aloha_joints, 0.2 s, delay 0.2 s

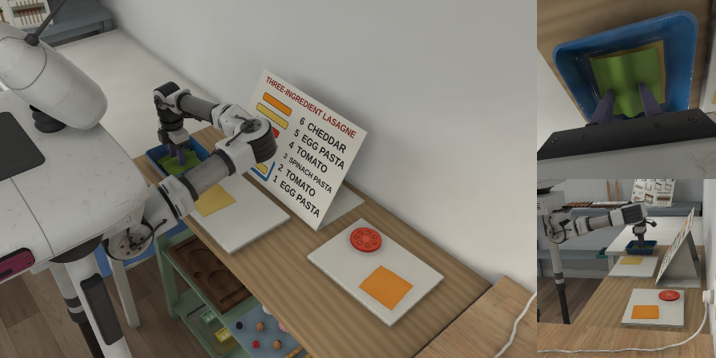R joints 7 103 -93 109 -80 83 -77, 564 352 879, 1 1 -100, -4 -100 -1, 42. Torso joints 583. Camera 10 -772 1848, 48 59 -65, 78 -63 0
[0.124, 1.791, -1.626, 1.899, -1.394, 1.442, -1.347, 0.38, 0.583]

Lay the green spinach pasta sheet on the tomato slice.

[0.127, 1.803, -1.609, 1.896, -1.377, 1.456, -1.351, 0.38, 0.582]
